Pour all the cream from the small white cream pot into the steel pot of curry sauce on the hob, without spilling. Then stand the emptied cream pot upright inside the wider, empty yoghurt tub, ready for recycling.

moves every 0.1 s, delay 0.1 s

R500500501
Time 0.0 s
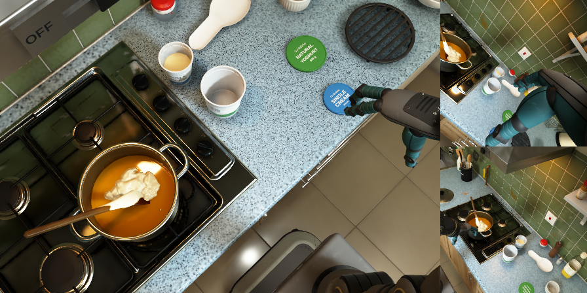C572 R550631298500600500432500573081t513490603i518589604m503590605e569653244

R499501503
R497503505
R495505508499501501500
R494506509
R492509513498501503500
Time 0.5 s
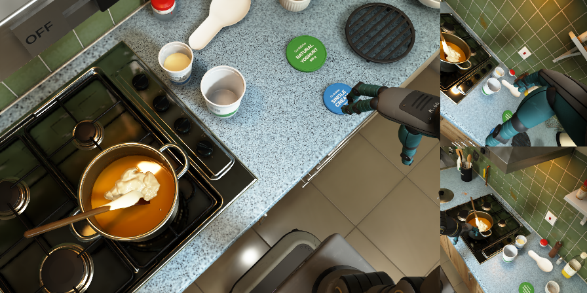C572 R549632299500600500432500574081t513490603i518589604m503590605e569653244

R488514519498501504500
R481521529496502506500
R475529539495504508500
R470534546493505510500
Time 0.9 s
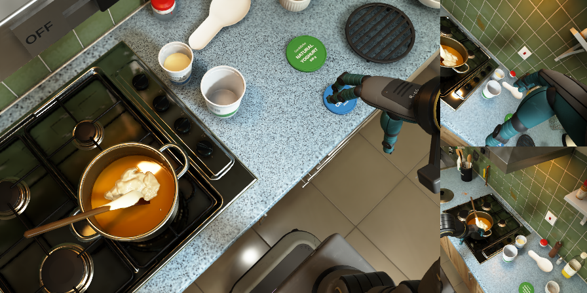C572 R545637306495600496434499575081t513490603i518589604m503590605e569653243

R468537549492505512500
R468538549492506513500
R469539550491506513500
R469539549491507514500
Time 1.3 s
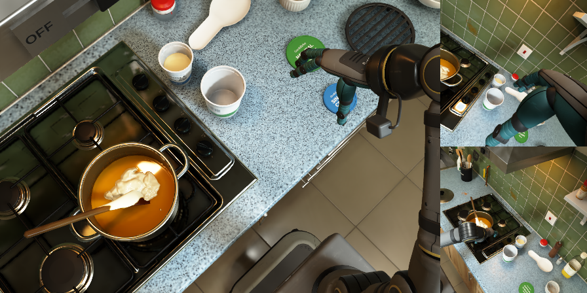C572 R534649321481597488439498579081t513490603i518589604m503590605e568653246

R468540549491507515500
R468540549491507515500
R468541548491507515500
R468541548490508515500
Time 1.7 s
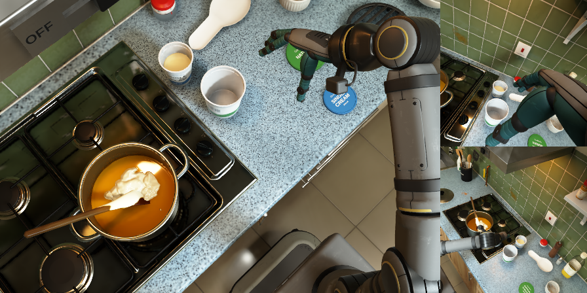C572 R523662337465591479445498584081t513490603i518589604m503590605e567654254

R468541548490508516500
R468542547490508516500
R468542547490507516500
R468543546490507515500
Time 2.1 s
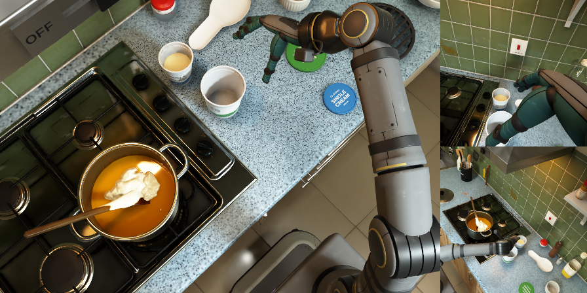C572 R513674350450582473452499588081t513490603i518589604m503590605e564657266

R468544545491507515500
R467545544491507514500
R467545543492507514500
R467546542492506513500
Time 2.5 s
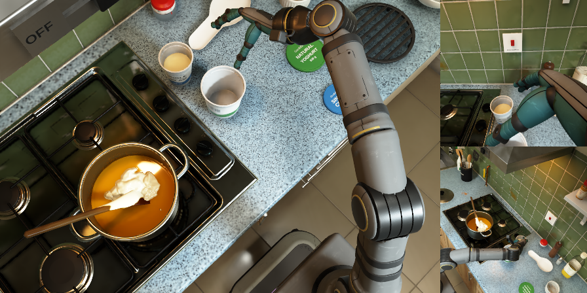C572 R501690367433568468459502591081t513490603i518589604m503590605e562664280

R467548540493506512500
R468549537494505510500
R470550532495505509500
R474544524496504507500
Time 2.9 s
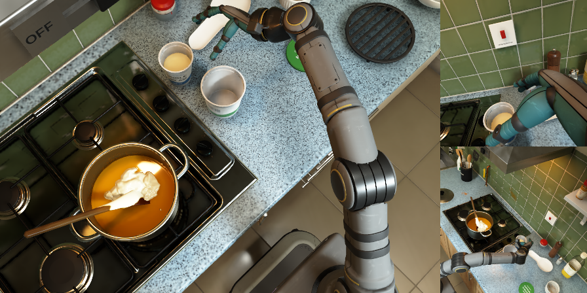C572 R490706380424556468464505593081t513490603i518589604m503590605e558676294

R480537515
R487524507
hold
R498504501
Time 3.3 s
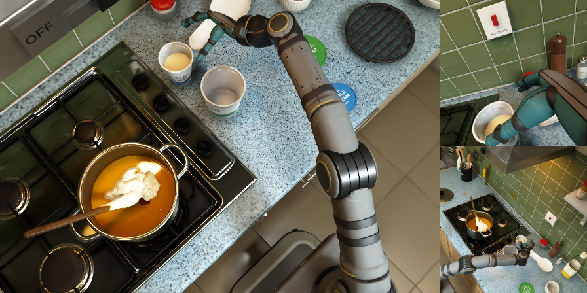C572 R483717385420551468466506594081t513490603i518589604m503590605e554687301

hold
hold
R500500500
R500502496
R499505492
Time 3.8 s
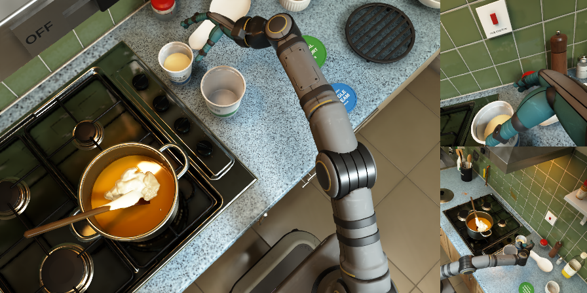C572 R483718385420551468467506594081t513490603i518589604m503590605e554687301

R494512490500499499500
R488520490
R483523492
R483521493
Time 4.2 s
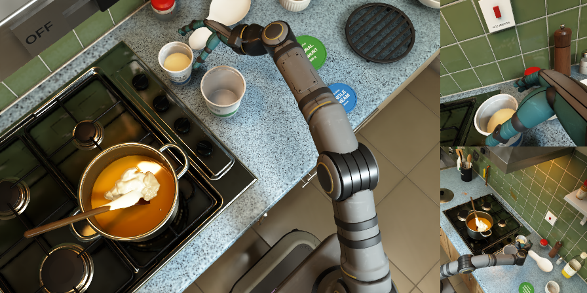C572 R481723382421552468466506594081t513490603i518589604m503590605e554685300

R487515495
R491511496
hold
R498503499
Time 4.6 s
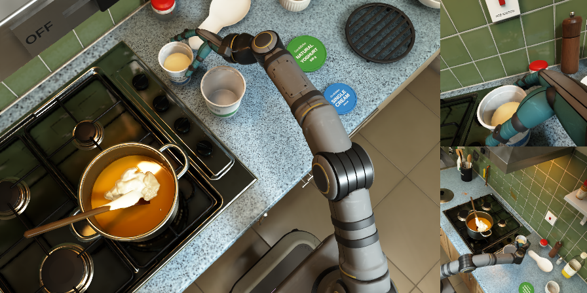C572 R476728380421552468466506594081t513490603i518589604m503590605e553686300

hold
hold
Rt500505501i500495501m500495500
hold
Ri500495501m500495500
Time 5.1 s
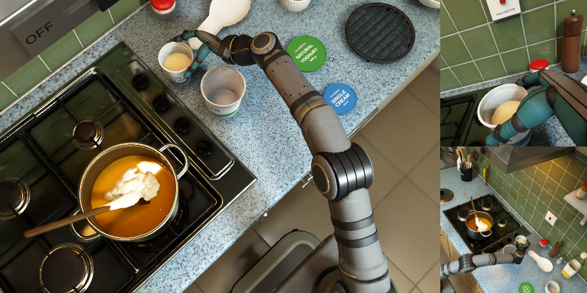C572 R476728380421552468466506594081t513492604i518586605m503587605e552687300

Rt500506500i500494500m500495500
Rt500506500i500499500m500495500
Rt500505500i500501500m500495500
Rt500499500m500495500
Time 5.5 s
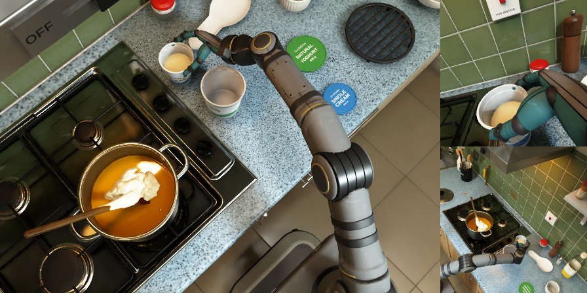C572 R476728380421552468466506594071t513498604i518583605m503581605e552687300

Rt500504501i500496501m500499500
Rt500512501i500491501m500497500
Rt500520500i500487501m500495500
Rt501520500i500488501m500494500
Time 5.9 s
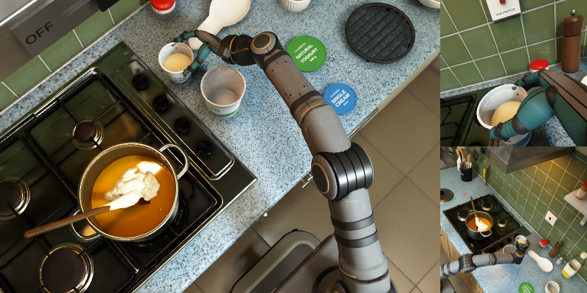C572 R476728380421552468466506594069t513500605i518582606m503580605e552687300

Ri500488501m500493500
Ri500487501
hold
hold
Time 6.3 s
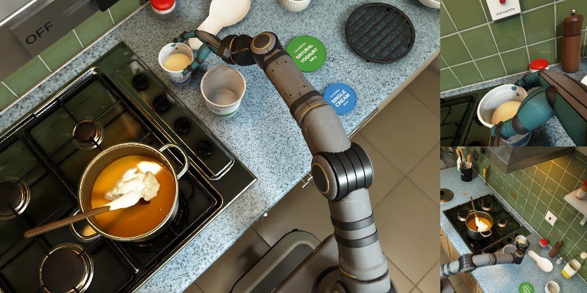C572 R476729380421552468466507594066t513502605i518581606m503579605e552687300

hold
hold
hold
R500498500
hold
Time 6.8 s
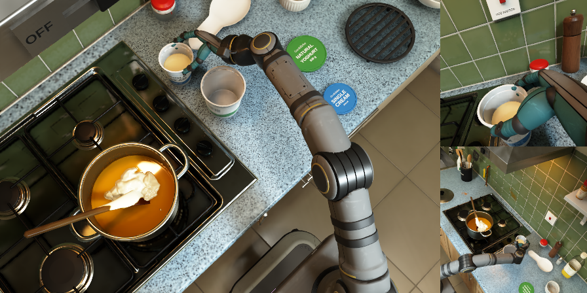C572 R476729380421552468466506594065t513502605i518580606m503579605e552687300

hold
hold
R501496500
R501491500
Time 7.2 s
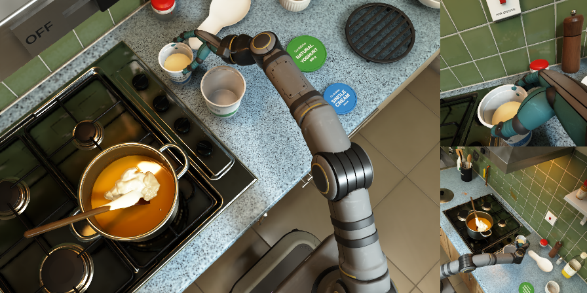C572 R476728380421552468466506594065t512502605i518580606m503579605e552687300

R501483499
R500474498
R499461496
R498449493
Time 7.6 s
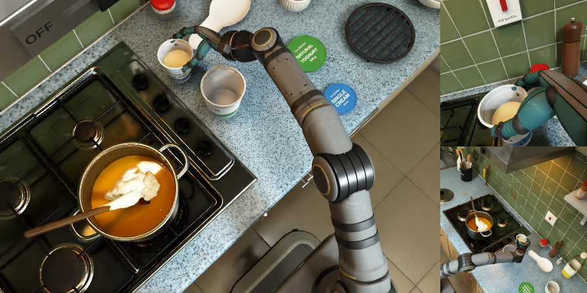C572 R476724380421552468466506594065t512502605i518580606m503579605e552685299

R496441487501500500500
R494438481502498500500
R492440473503495501500
R489444465505490501500
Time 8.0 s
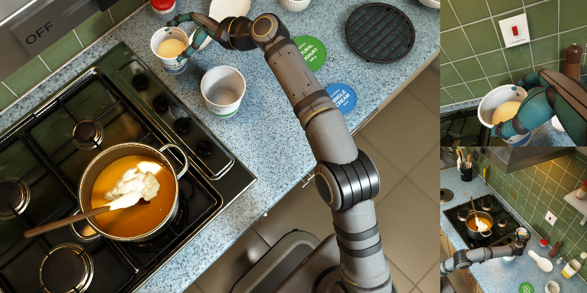C572 R475704375421552468465505594065t512502605i518580606m503579605e552679294

R485452456507486502500
R483461449508483502500
R481471443509482502500
R480478440509481502500
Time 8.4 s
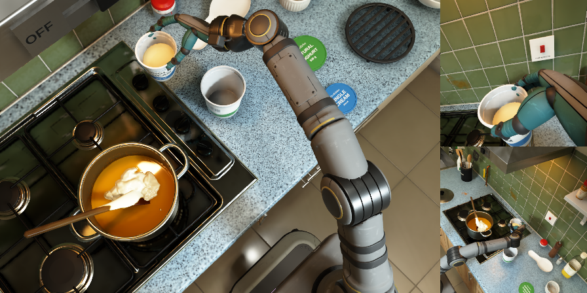C572 R470688360426554460451497587065t512502605i518580606m503579605e553671287

R479485438510480502500
R478490437510479502500
R478495437510479501500
R478498437510480501500
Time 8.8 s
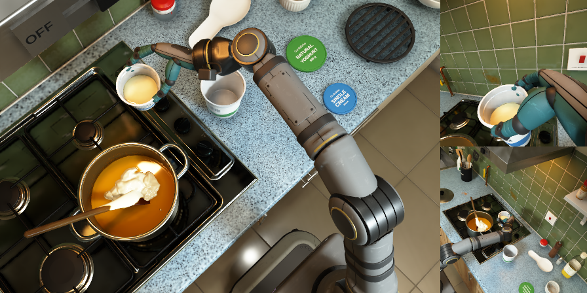C572 R463684339435558451433487573065t512502605i518580606m503579605e554665279

R479500437509481501500
R480502439508483502500
R482502446506486501500
R485502455505489501500
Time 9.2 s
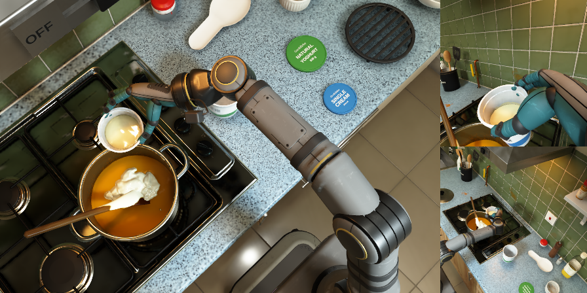C572 R456684318445562444420479555065t512502605i518580606m503579605e554661273

R489501468503492500500
R493501479502495501500
R497500489
hold
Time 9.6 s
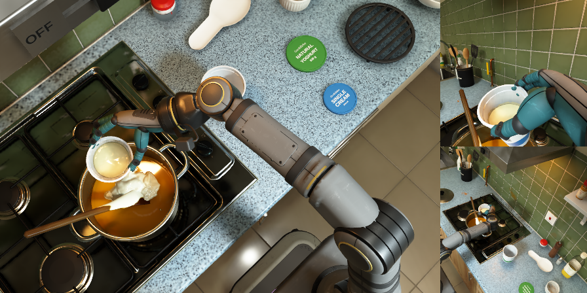C572 R452685307450564442415476547065t512502605i518580606m503579605e554659269

hold
hold
hold
hold
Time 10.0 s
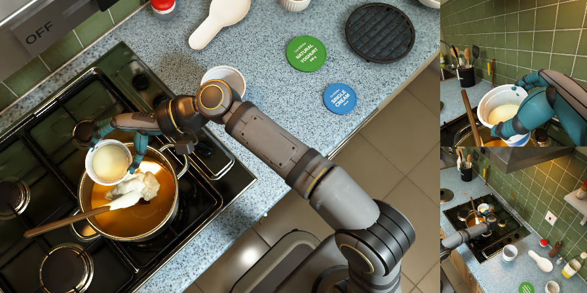C572 R452685306450564442415476547065t512502605i518580606m503579605e554659268

hold
R500500502t503518500i499488501
hold
hold
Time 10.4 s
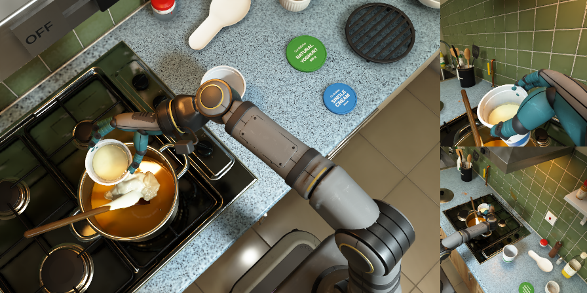C572 R452685306450564442415476547065t513502605i518580606m503579605e554659269

hold
hold
R501499500503499501500t500518500
R501499499507498503500
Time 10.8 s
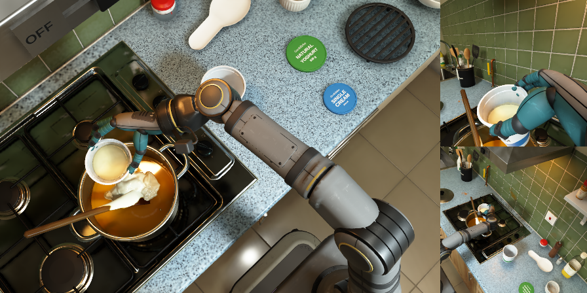C572 R452685306450564442415476547065t514502605i517580605m503579605e554659269

R501500498512496506500
R501501497515495509500
R501503496518494512500
R502504496519494513500
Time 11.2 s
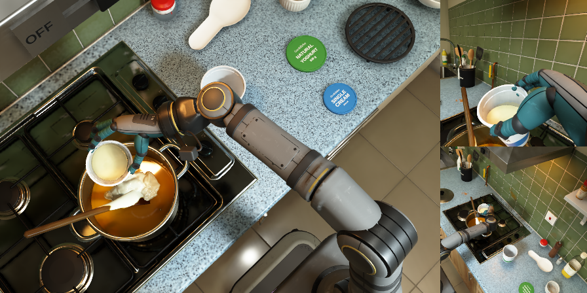C572 R452686306448568448415464539065t514502605i517580605m503579605e555659268

R502505495519494514500t499518499
R503506495517495513500
R502506495515495512500
R502505496513496510500
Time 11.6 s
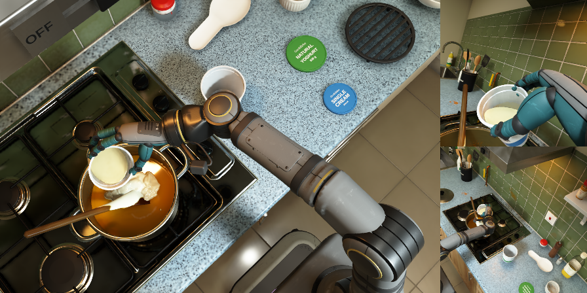C572 R452688304440569460420445524065t513502605i517580605m503579605e557658267

R502504497512496509500
R503504497511496509500
R503505497511496509500
R503505496510497509500t501520500i500487501m500494500
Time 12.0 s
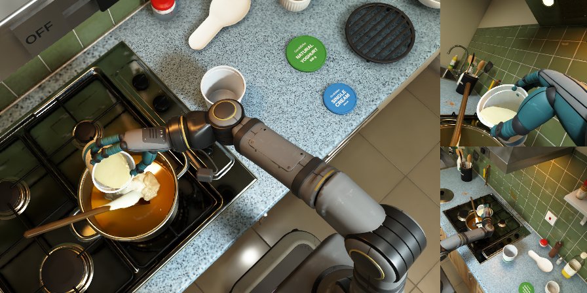C572 R452689303434567466426434512065t513502605i517580605m503579605e557658266

R503505497510497509500
R503505497510497509500
R503506497510496509500
R503506497510496509500
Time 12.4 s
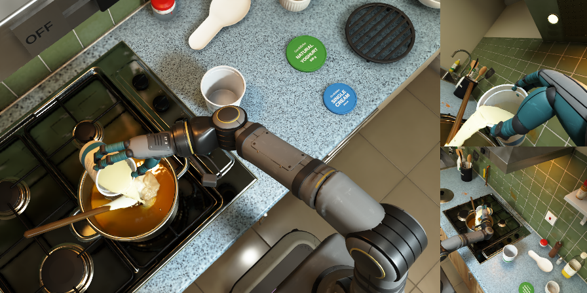C572 R453691302429564472433426501065t513502605i517580606m503579606e558658267

R503507496509496509500
R503506496509497509500
R504507496509497509500
R504506497510497509500
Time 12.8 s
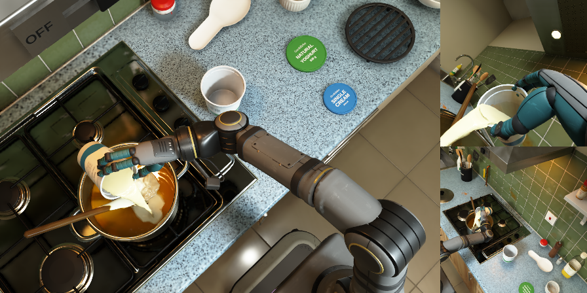C572 R454693301423559475441420490065t513502605i517580606m503579606e557658268

R504505497510497509500
R504504497509497509500
R504503496509496509500
R504502497509496510500
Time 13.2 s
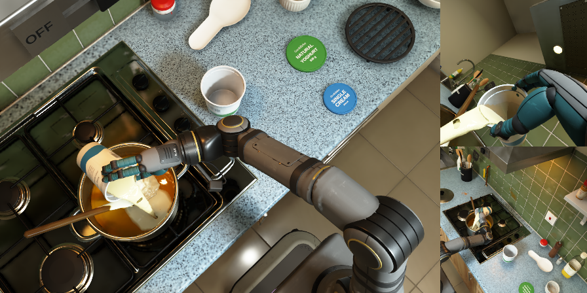C572 R455695300418554479450416479065t513502605i517580606m503579606e557659270

R504501497509496510500
R504500497509497510500
R505497497509496510500
R505494496509496511500
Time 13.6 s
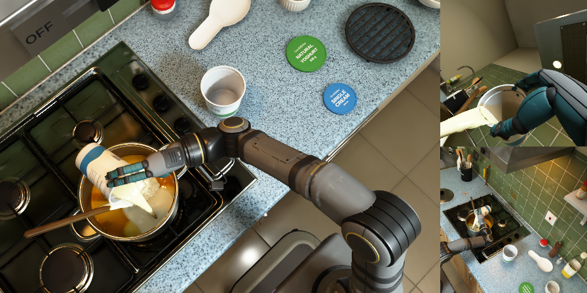C572 R456695298413546481461414468065t513502605i517580606m503579606e557660272

R506490496510496512500
R506488496511496514500
R507485496513495516500
R507482496513494517500
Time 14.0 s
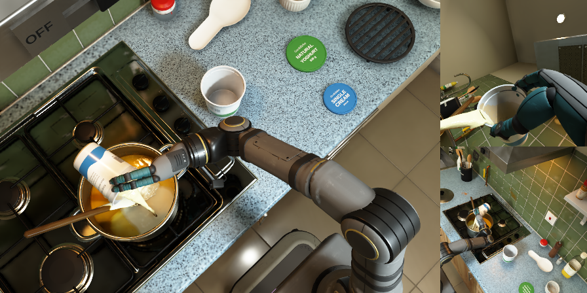C572 R458692297408536482476414456065t513502605i517580606m503579606e557660273

R507482496513494517500
R506483497511495515500
R505488498509496512500
R503492499506497508500
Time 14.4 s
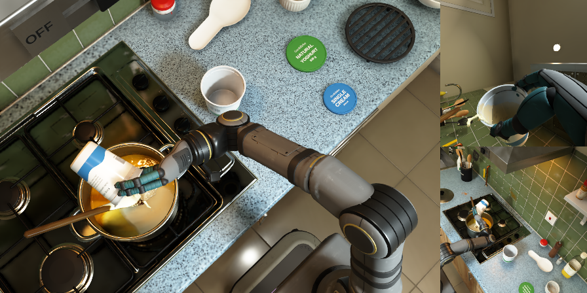C572 R460685295404521480495419442065t513502605i517580606m503579606e557661275

R502496500
hold
R500499500500500501500
hold
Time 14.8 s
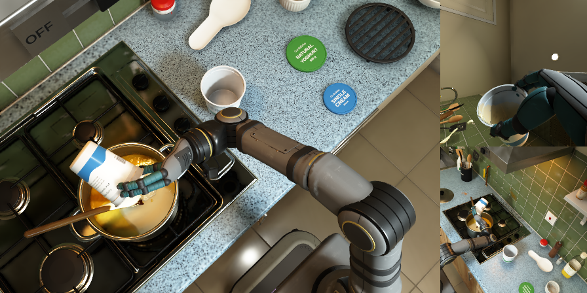C572 R460684295404517479500421439065t513502605i517580606m503579606e557662276

hold
hold
hold
R501499501
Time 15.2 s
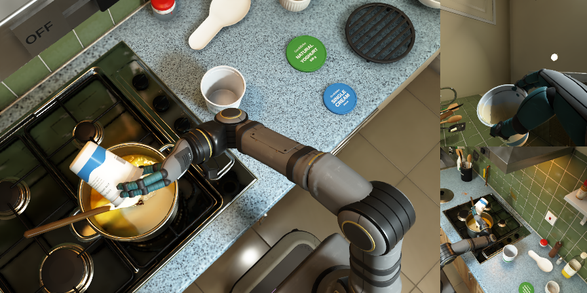C572 R460684295404516479500421439065t513502605i517580606m503579606e557662276

hold
hold
hold
hold
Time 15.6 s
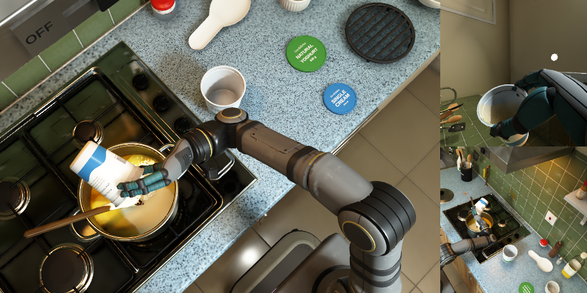C572 R460684295404516479500421439065t513502605i517580606m503579606e557662276

hold
hold
hold
hold
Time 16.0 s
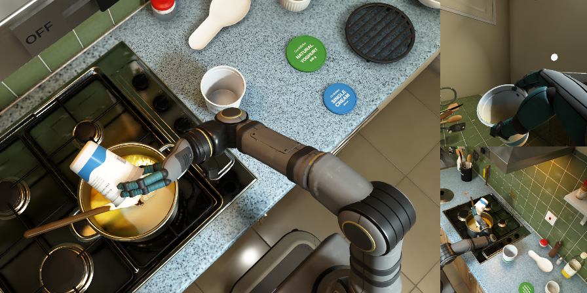C572 R460684295404516479500421439065t513502605i517580606m503579606e557662276

hold
hold
hold
hold
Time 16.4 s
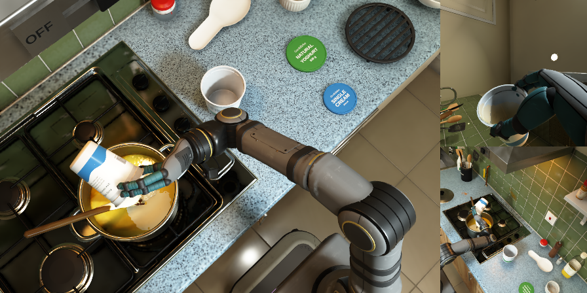C572 R460684295404516479500421439065t513502605i517580606m503579606e557662276

hold
hold
hold
hold
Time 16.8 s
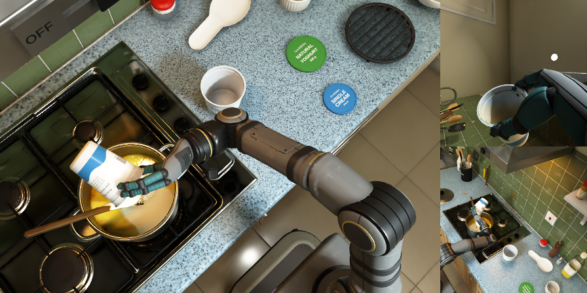C572 R460684295404516479500421439065t513502605i517580606m503579606e557662276

hold
hold
hold
hold
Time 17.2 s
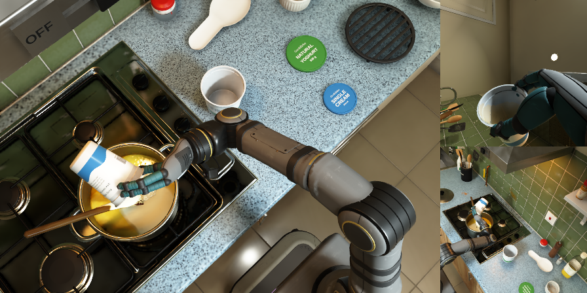C572 R460684295404516479500421439065t513502605i517580606m503579606e557662276

hold
R499499501497501498500
R498499502494502496500t500517500i500488501
R497498504489504493500t500516500i500489501m501495500
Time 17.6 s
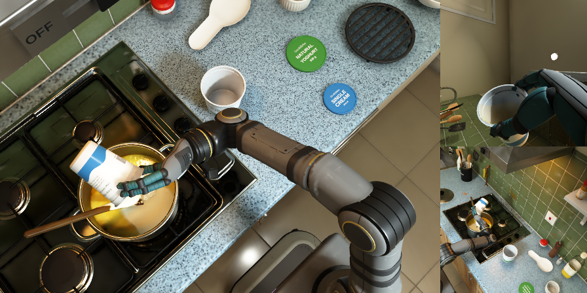C572 R460684295404517479499420440065t513502605i517580606m503579606e557662276

R497498505486505490500t500515500i500490501
R496497506483506488500t500514500m500496500
R496496507482506487500i500491501
R496496507481506487500t500513500
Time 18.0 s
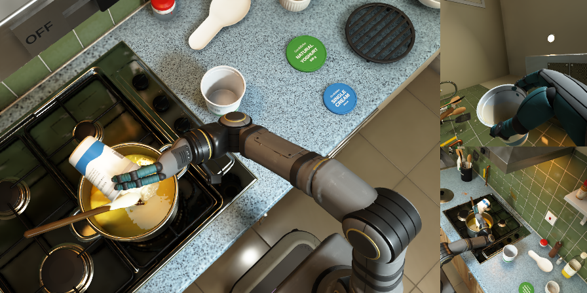C572 R459683297405524481487412454065t513502605i517580606m503579606e558660273

R496496507481506487500
R496497507481506487500
R496497507481507487500
R496497508481507487500t501513500i500492501
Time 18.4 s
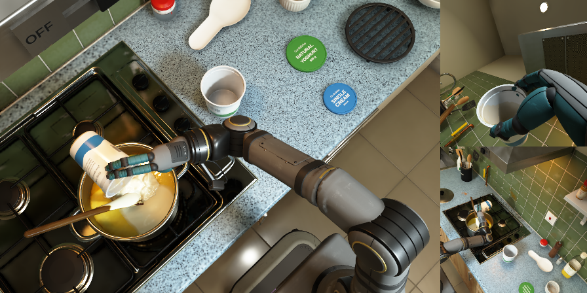C572 R458683299408535481470408476066t513501605i517580606m503579606e559658269

R496497508480507487500
R497498508480506487500
R498498509481506487500
R502499512481507487500
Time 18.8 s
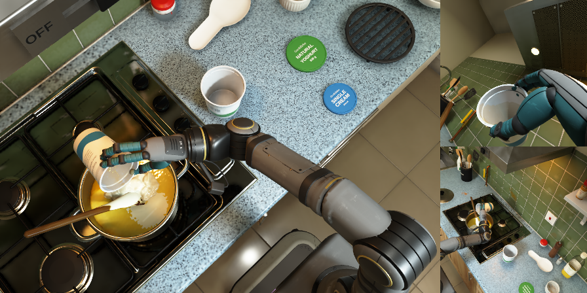C572 R456682301413544479455411500066t513501605i517581606m503579606e560656264

R506499517481507487500
R511501523481507487500
R515502528481506487500
R520503533481507487500
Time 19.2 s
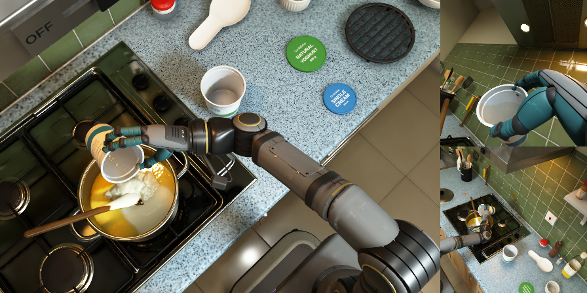C572 R459683307418551474443421522066t513501605i517581606m503579606e561655261

R524503536481507487500
R528504540481507487500
R531505543481506487500
R533506545481506487500
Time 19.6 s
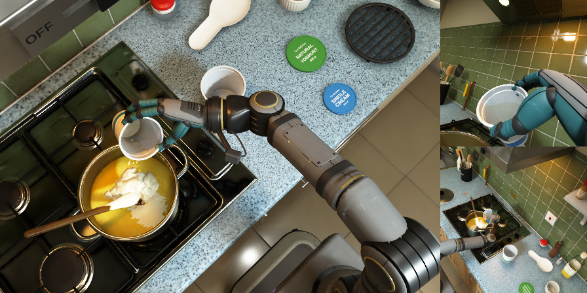C572 R467684319424557468435437543066t513501605i517581606m503579606e562655262

R535507546481506486500
R536508547481507486500
R537509547480507486500
R537511547480507487500
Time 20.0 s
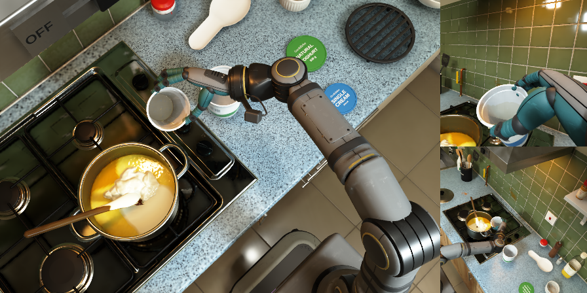C572 R477686331430560461431456557066t513501605i517581606m503579606e563657268

R537514545481507487500
R536516543481506487500
R535517541482506487500
R533516539483506489500
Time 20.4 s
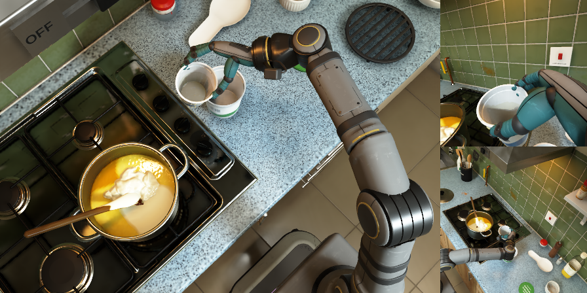C572 R491691348437561451431485571066t513501605i517581606m503579606e563662278

R531515536487505491500
R526510530492503494500
R520506522
R511502513
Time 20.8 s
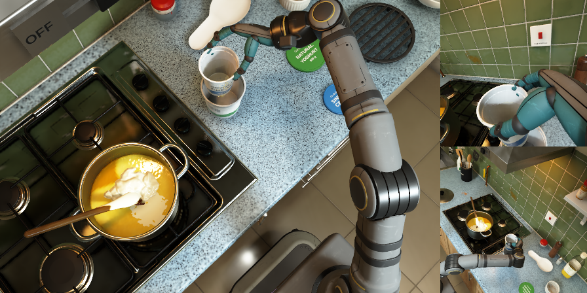C572 R501696360441559446434503575066t513501605i517581606m503579606e564670289

hold
hold
hold
hold
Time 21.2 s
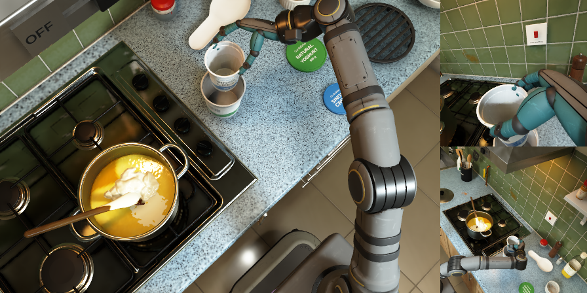C572 R503696362441559446434503575066t513501605i517581606m503579606e564673292

hold
hold
hold
hold
